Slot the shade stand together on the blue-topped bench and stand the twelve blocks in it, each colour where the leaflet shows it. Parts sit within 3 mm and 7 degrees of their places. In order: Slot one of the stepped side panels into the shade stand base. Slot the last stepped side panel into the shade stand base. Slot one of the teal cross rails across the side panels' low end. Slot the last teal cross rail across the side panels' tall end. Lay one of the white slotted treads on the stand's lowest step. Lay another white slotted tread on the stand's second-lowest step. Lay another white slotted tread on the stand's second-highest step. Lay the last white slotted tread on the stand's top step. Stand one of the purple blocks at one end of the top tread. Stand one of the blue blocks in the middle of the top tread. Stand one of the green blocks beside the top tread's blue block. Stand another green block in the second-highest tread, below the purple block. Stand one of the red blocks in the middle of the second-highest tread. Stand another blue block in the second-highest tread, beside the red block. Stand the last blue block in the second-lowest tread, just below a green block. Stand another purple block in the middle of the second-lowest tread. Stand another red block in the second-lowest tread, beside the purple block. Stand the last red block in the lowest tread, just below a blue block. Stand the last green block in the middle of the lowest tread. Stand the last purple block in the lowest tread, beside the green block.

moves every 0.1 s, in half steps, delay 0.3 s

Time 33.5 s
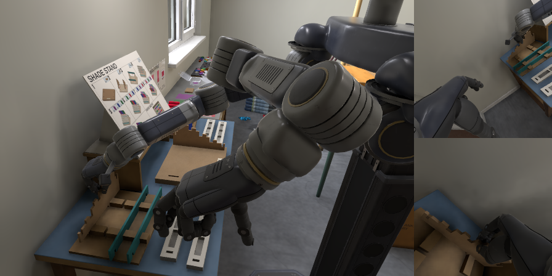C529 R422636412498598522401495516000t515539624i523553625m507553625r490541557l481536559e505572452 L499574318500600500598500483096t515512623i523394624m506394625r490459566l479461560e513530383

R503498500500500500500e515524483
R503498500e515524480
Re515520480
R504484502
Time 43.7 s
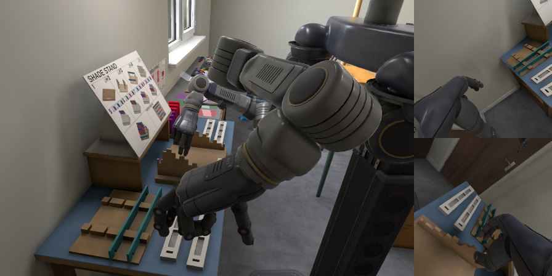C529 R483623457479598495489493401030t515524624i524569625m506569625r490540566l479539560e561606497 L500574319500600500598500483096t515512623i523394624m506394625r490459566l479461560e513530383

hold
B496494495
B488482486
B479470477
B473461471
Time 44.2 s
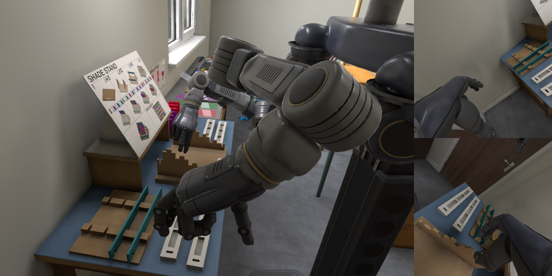C529 R483621457479598495489493401030t515524624i524569625m506569625r490540566l479539560e560605498 L500574319500600500598500483096t515512623i523394624m506394625r490459566l479461560e513530383

B469456466
B469455466
B472460469
B478469475
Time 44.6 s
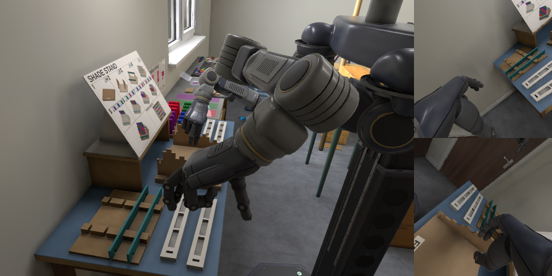C529 R494621476479598497483493402030t515524624i524569625m506569625r490540566l479539560e574605512 L502575336500600501597500477096t515512623i523394624m506394625r490459566l479461560e520530401

R497498490 B486480484
hold
hold
hold
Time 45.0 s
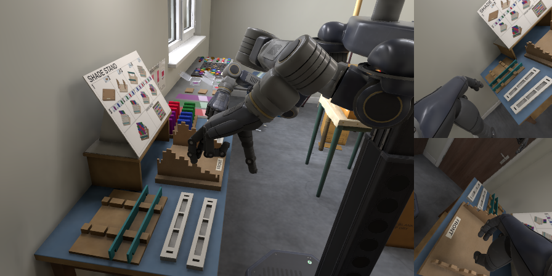C529 R514621504478598498474492404030t515524624i524569625m506569625r490540566l479539560e596605531 L509574365500600500595500467096t515512623i523394624m506394625r490459566l479461560e531530425

hold
hold
hold
hold
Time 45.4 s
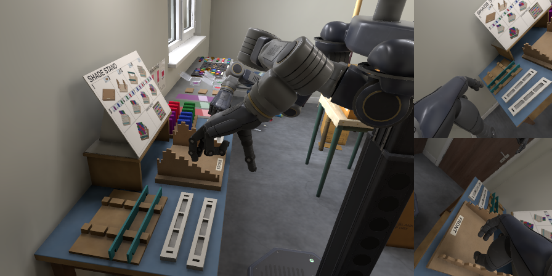C529 R515621506479598499473493404030t515524624i524569625m506569625r490540566l479539560e598605533 L509575366500600500594500467096t515512623i523394624m506394625r490459566l479461560e532530427

hold
hold
hold
R501488504500506500500 L494506505t500495501i500508501m500505500e510486510
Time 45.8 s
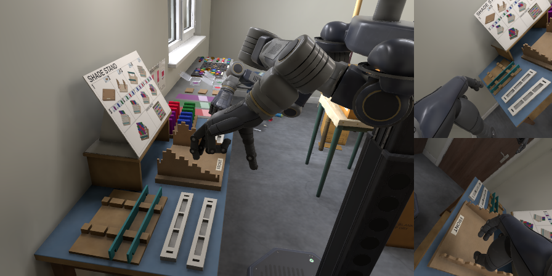C529 R516621506479598499473493404030t515524624i524569625m506569625r490540566l479539560e598605533 L509574367500600500594500467096t515512623i523394624m506394625r490459566l479461560e533530428

R500478510499514498500 L483516514501498502500t500488501i500515501m500512500e518480516
R496478518498524497500 L468542525500496503500t500488501i501514501m500512500e521506527
R493482523496532495500 L456568532500496503500t500487500i501511500m500512500e519534534
R490482526498534494500 L447580536500496503500t500488500i500511500m500512500e517554535
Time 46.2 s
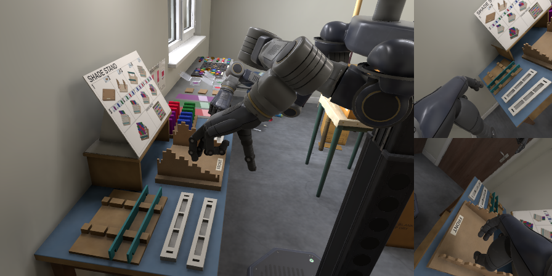C529 R515620506479598499471493404030t515524624i524569625m506569625r490540566l479539560e598605534 L508575367500600500594500467096t515511623i523397625m506395625r490459566l479461560e534529429

R490480526498536494500 L441582538500494503500t500487500i500511500m500512500e519564534
R490478526496536495500 L441582541501494504500t500487500i500511500m500512500e521558530
R491476527496536495500e498498504 L441580541501494504500t500489500i500511500m500512500e518550524
R493474526498536494500e493490508 L441580538501494504500t500490500i500506500m500511500e516546518
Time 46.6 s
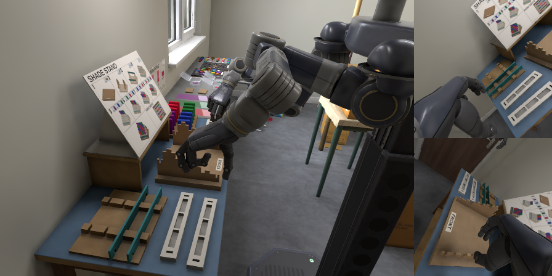C529 R514616511483598501451492413030t515524624i524569625m506569625r490540566l479539560e598605534 L499588374499600500595501469067t515494624i524415626m506411625r490459566l479461560e538534435

R491474525498536494500e493488511 L441582538501494504500t500498500i500504500m500505500e514546512
R488478524496536495500 L441584538501494504500t500497500i500502500m500503500e512546509
R490480526496536495500 L443586537499492506500i500503500e511546504
R491480525498536494500 L443584537499492506500t500491498i499506498m500505498r500500498l500500498e507546499
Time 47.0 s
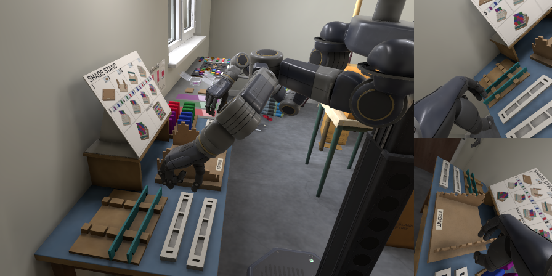C529 R512611517487599502431492428030t515524624i524569625m506569625r490540566l479539560e598604536 L487604382497600501596503473041t515481624i524427626m506425625r490459566l479461560e541545440

R493480523498536494500 L442582540501494504500t500499500i500500499m501500500r500501500l500500499e505544496
R491480525496536495500 L441580541501494504500i500498500e501542492
R491478525496536495500 L441576538499492506500t500503501m500498501r500500501l500500501e497540487
R491476525498536494500 L458562528501494504500e493532485
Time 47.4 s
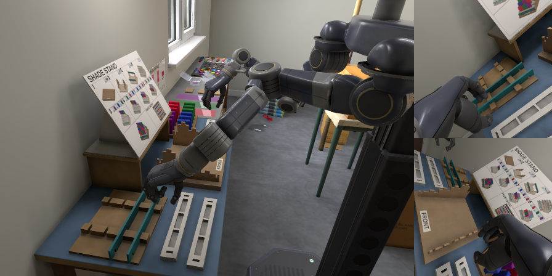C529 R509606524493600503412495453030t515524624i524569625m506569625r490540566l479539560e597601537 L472625392495600501598505479030t515476624i524432625m506430625r490459566l479461560e543555441

R491472525498532494500 L474544515e495524487
R495484519498524497500 L489524506500498503500e499518493
R499498511499516498500 Le500506497
R501502504499508498500
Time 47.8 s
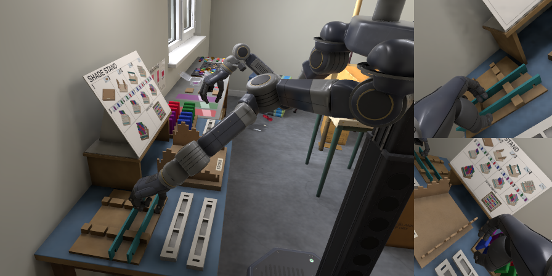C529 R507602530498600501402498479030t515524624i524569625m506569625r490540566l479539560e593599540 L460641400493600501598508483032t515477624i524430625m506430625r490460566l479461559e543563438

hold
hold
L500500497
L500502497t500495500i500503500m500504500
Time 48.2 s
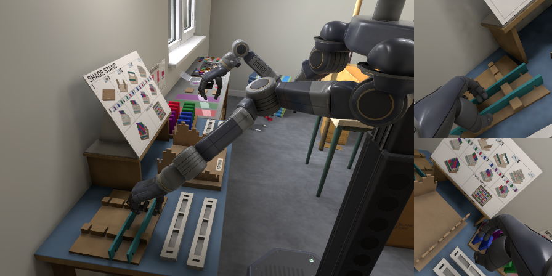C529 R506600533500600499400500493030t515524624i524569625m506569625r490540566l479539560e592597541 L459644401492600501598509484032t515477624i524430625m506430625r490460566l479461560e543565438

L500512497t500494500i500504500m500505500
L502524499t500494500i500504500m500505500
L502530499t500495500i500504500m500505500
L503526498t500496500i500504500m500505500
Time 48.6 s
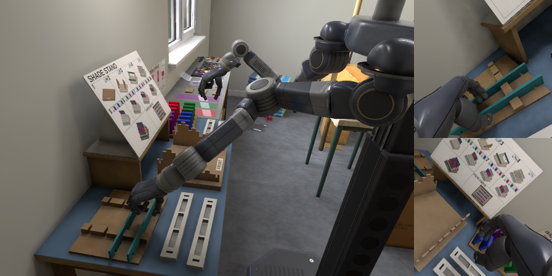C529 R506600533500600500400500492030t515524624i524569625m506569625r490540566l479539560e592597541 L459645401491600501598509484028t515474625i524431625m506432625r490460566l479461560e543565438

L503514498t500496500i500504500m500505500
Lt500496500i500505500m500505500
Lt500495500i500505500m500505500
Lt500495500i500505500m500505500
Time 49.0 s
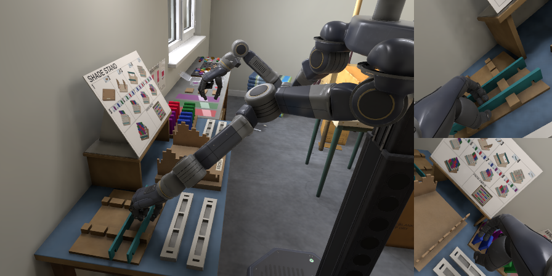C529 R506600533500600500400500492030t515524624i524569625m506569625r490540566l479539560e592597541 L459650401492600501598509484017t515469625i524436625m506437625r490460566l479461560e543569436

Lt500495500i500505500m500505500
Lt500495500i500505500m500501500
Lt500500499i500505500
Lt500491496i499504498m500506497
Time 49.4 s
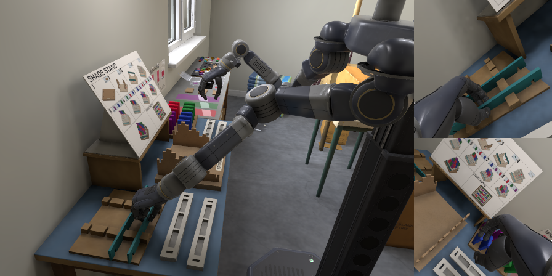C529 R506600533500600500400500492030t515524624i524569625m506569625r490540566l479539560e592597541 L459651401491600501598509484005t515463625i524442625m506444626r490460566l479461560e543569436

Lt502475489i497511495m499514493r500500497l500499498
Lt505461479i496518491m498520489l501500497
Lt506458475i496520489m498521487r500500497l501500497
Li494520490r500500497l501500498
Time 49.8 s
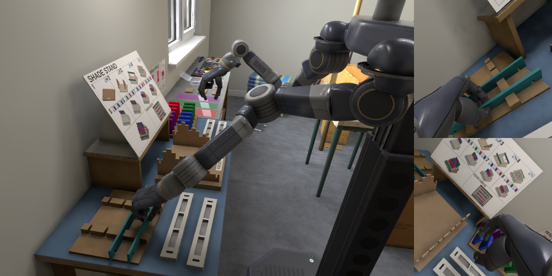C529 R506600533500600500400500492030t515524624i524569625m506569625r490540566l479539560e592597541 L459651401491600501598509484003t515462624i524445626m506444626r490460566l479461560e543569436

Li492519490l502503502
Lt507460476l502503502
Lm498521487l502503502
Ll502502502
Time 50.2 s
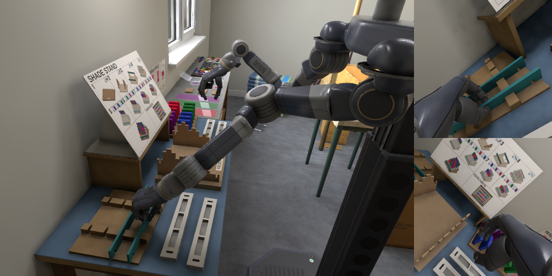C529 R506600533500600500400500492030t515524624i524569625m506569625r490540566l479539560e592597541 L459651401491600501598509484000t515460624i523445625m506445625r490460562l479461556e543569436

Lt506460476
Li494519491
hold
hold
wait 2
